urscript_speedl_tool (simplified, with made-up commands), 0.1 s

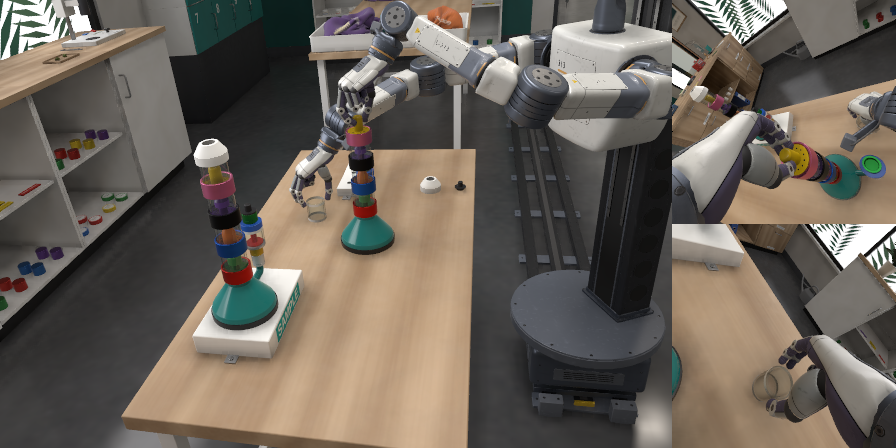R -126 694 1376, 1 100 0, -96 1 -29, 54, tips 15 13 125, 24 81 125, 6 83 125, -10 40 66, -21 39 59. L 7 431 1236, 0 100 0, 96 0 29, 14, tips 15 -33 124, 24 -62 125, 6 -62 125, -10 -43 56, -22 -42 50. Camera 756, -5 49 87, 99 10 0

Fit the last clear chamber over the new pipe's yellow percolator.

right: speedl(in_tool([0.001, -0.001, 0.026, 0.00, 0.00, 0.00]), a=5)
right: rq_move(127)
right: set_thumb([-0.009, -0.051, 0.013])
right: set_index([0.000, 0.014, 0.010])
right: set_middle([0.000, 0.008, 0.010])
right: set_ring([0.000, 0.000, 0.020])
right: set_little([0.000, 0.000, 0.020])
left: speedl(in_tool([0.000, 0.001, 0.016, 0.00, 0.00, 0.00]), a=5)
left: rq_move(255)
left: set_thumb([0.000, 0.000, 0.000])
left: set_index([0.000, 0.000, 0.000])
left: set_middle([0.000, 0.000, 0.000])
left: set_ring([0.000, 0.000, 0.000])
left: set_little([0.000, 0.000, 0.000])
